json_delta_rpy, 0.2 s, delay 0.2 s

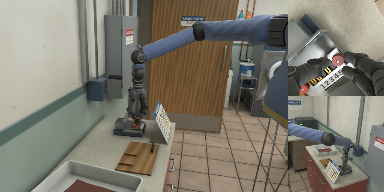R 686 -610 93, 1 0 -100, -80 -60 -1, 24, tips 0 -24 177, 15 22 178, -15 22 178. Camera 676 745 650, -2 -95 -30, -100 1 3

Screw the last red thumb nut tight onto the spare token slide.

{"arm": {"position": {"x": 0.1, "y": -0.6, "z": -0.6}, "rotation": {"roll": 0.0, "pitch": 0.1, "yaw": -6.9}, "grip": 0.08, "index": {"index_x": 0.0, "index_y": -1.7, "index_z": 0.0}, "middle": {"middle_x": 0.0, "middle_y": -1.0, "middle_z": 0.0}}}
